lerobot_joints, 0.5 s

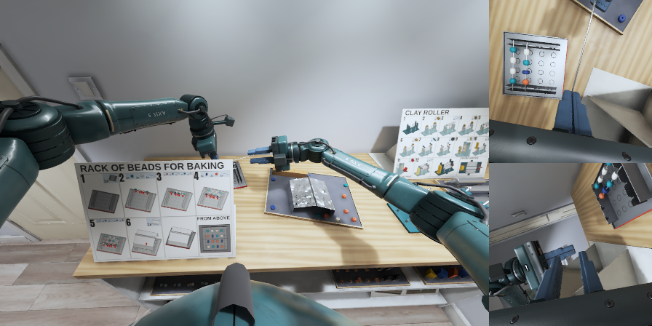R joints 58 35 -67 71 -41 46 12, 585 -51 190, 21 94 -25, -13 -23 -96, 25. L joints 95 18 -107 64 -71 70 -43, 581 73 171, 2 -20 -98, -100 -9 0, 0. Torso joints 485. Base. Camera 114 -4 571, 76 -3 -65, -4 -100 0
{"right_j1.pos": 58.2, "right_j2.pos": 34.8, "right_j3.pos": -66.9, "right_j4.pos": 71.1, "right_j5.pos": -41.2, "right_j6.pos": 45.6, "right_j7.pos": 12.3, "right_grip.pos": 23, "left_j1.pos": 95.0, "left_j2.pos": 17.8, "left_j3.pos": -107.0, "left_j4.pos": 63.6, "left_j5.pos": -70.5, "left_j6.pos": 69.5, "left_j7.pos": -43.3, "left_grip.pos": 0, "t1.pos": 484.7, "forward.pos": 0.0, "left.pos": 0.0, "turn_left.pos": 0.0}

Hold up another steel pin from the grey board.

{"right_j1.pos": 62.2, "right_j2.pos": 41.5, "right_j3.pos": -70.6, "right_j4.pos": 78.0, "right_j5.pos": -46.3, "right_j6.pos": 45.9, "right_j7.pos": 16.5, "right_grip.pos": 23, "left_j1.pos": 95.1, "left_j2.pos": 17.9, "left_j3.pos": -107.0, "left_j4.pos": 63.7, "left_j5.pos": -70.6, "left_j6.pos": 69.5, "left_j7.pos": -43.3, "left_grip.pos": 0, "t1.pos": 484.7, "forward.pos": 0.0, "left.pos": -0.2, "turn_left.pos": 0.0}
